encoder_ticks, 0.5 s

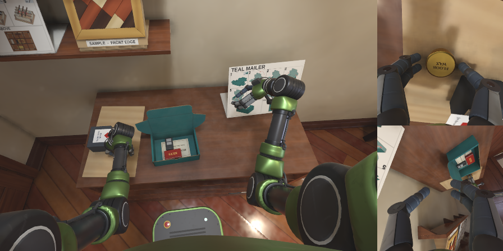R joints 22 10 110 26 -80 -154, 574 -280 301, 19 60 -78, -88 45 13, 40, tips 0 -29 146, 12 28 147, -12 28 147. L joints 1 7 75 -40 -85 -84, 491 300 30, 0 0 -100, -4 100 1, 73, tips 0 46 145, 12 -45 147, -12 -45 147. Torso joints 707. Base. Camera 100 -8 956, 49 -6 -87, -11 -99 0
2304,2162,3300,2341,1142,294,40,0,-29,146,12,28,147,-12,28,147,2059,2122,2902,1588,1086,1098,73,0,46,145,12,-45,147,-12,-45,147,707,0,0,2048

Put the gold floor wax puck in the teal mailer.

2303,2163,3299,2341,1142,295,40,0,-29,146,12,29,147,-12,28,147,2060,2125,2888,1588,1098,1105,63,0,41,145,12,-40,147,-12,-40,147,707,0,0,2048
